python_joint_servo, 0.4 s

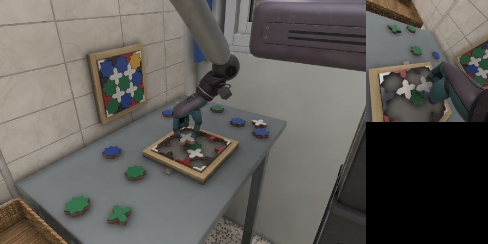R joints -15 87 -24 118 -39 -71 7, 361 23 66, 0 1 -100, 73 69 0, 14, tips 15 25 124, 15 64 125, 7 45 63, -10 42 56, -22 42 51. Torso joints 972. Base. Camera -7 540 449, 52 -71 -47, -81 -59 -1
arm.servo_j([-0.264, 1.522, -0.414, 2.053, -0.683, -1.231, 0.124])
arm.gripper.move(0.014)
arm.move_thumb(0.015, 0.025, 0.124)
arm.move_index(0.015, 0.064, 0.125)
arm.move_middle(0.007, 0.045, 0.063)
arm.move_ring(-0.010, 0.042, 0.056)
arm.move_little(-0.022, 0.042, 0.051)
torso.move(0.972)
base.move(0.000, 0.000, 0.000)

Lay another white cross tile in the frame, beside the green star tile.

arm.servo_j([-0.168, 1.576, -0.506, 1.925, -0.819, -1.247, 0.183])
arm.gripper.move(0.000)
arm.move_thumb(0.016, 0.040, 0.120)
arm.move_index(0.017, 0.050, 0.121)
